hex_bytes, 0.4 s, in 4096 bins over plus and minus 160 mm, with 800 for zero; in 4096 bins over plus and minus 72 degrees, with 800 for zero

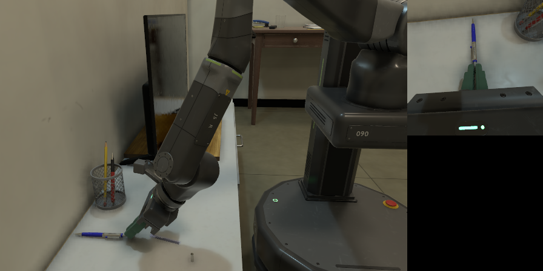R -167 459 534, -67 74 5, 7 0 100, 3. Camera 481, 0 39 92, 100 1 0

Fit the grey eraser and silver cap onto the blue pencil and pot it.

81F7FE80B804854803FFC
